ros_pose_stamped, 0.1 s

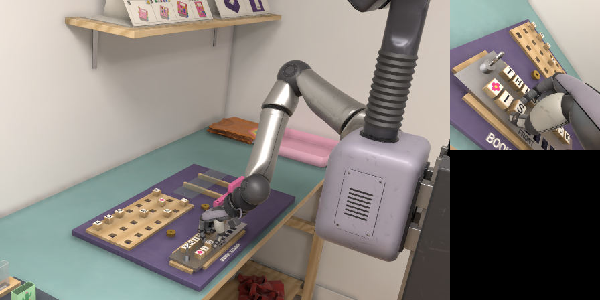R 407 -79 54, 0 0 -100, 100 -2 0, 7, tips 13 26 104, 13 53 105, 5 38 53, -8 36 47. Base. Camera -90 898 726, 41 -84 -36, -87 -48 11
pose: {position: {x: 0.4073, y: -0.0790, z: 0.0540}, orientation: {x: -0.715, y: -0.699, z: 0.001, w: 0.001}}
gripper: {position: 0.0067}
thumb: {thumb_x: 0.0126, thumb_y: 0.0263, thumb_z: 0.1041}
index: {index_x: 0.0129, index_y: 0.0534, index_z: 0.1048}
middle: {middle_x: 0.0053, middle_y: 0.0378, middle_z: 0.0531}
ring: {ring_x: -0.0083, ring_y: 0.0358, ring_z: 0.0471}
base: {forward: 0.0000, left: 0.0000, turn_left: 0.000}

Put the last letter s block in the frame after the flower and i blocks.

pose: {position: {x: 0.4067, y: -0.0789, z: 0.0470}, orientation: {x: -0.716, y: -0.699, z: 0.000, w: 0.001}}
gripper: {position: 0.0077}
thumb: {thumb_x: 0.0126, thumb_y: 0.0247, thumb_z: 0.1041}
index: {index_x: 0.0135, index_y: 0.0548, index_z: 0.1047}
middle: {middle_x: 0.0053, middle_y: 0.0379, middle_z: 0.0531}
ring: {ring_x: -0.0082, ring_y: 0.0358, ring_z: 0.0470}
base: {forward: -0.0001, left: -0.0001, turn_left: 0.000}
